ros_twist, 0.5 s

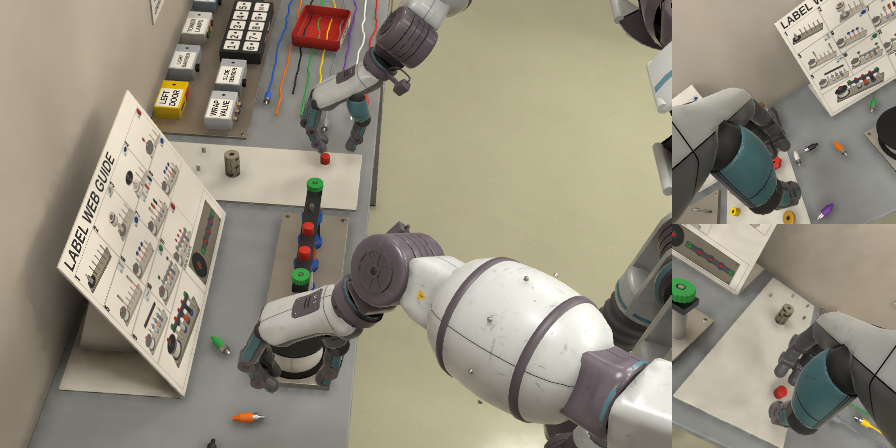R 540 -277 929, 0 0 -100, 100 -1 0, 32, tips 21 32 153, 34 84 154, 9 84 154. L 536 404 1074, 0 -1 -100, -100 -1 0, 44, tips 21 -26 153, 30 -90 155, 6 -90 154. Base. Camera 438 1240 2088, 5 -74 -67, -100 -8 2

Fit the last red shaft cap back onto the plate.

right_twist: {linear: {x: 0.040, y: -0.025, z: -0.043}, angular: {x: 0.00, y: 0.00, z: 0.00}}
right_gripper: {position: 0.032}
right_thumb: {thumb_x: 0.000, thumb_y: 0.000, thumb_z: 0.000}
right_index: {index_x: 0.000, index_y: 0.000, index_z: 0.000}
right_middle: {middle_x: 0.000, middle_y: 0.000, middle_z: 0.000}
left_twist: {linear: {x: 0.000, y: 0.000, z: 0.000}, angular: {x: 0.00, y: 0.00, z: 0.00}}
left_gripper: {position: 0.044}
left_thumb: {thumb_x: 0.000, thumb_y: 0.000, thumb_z: 0.000}
left_index: {index_x: 0.000, index_y: 0.000, index_z: 0.000}
left_middle: {middle_x: 0.000, middle_y: 0.000, middle_z: 0.000}
cmd_vel: {linear: {x: 0.000, y: 0.000}, angular: {z: 0.000}}
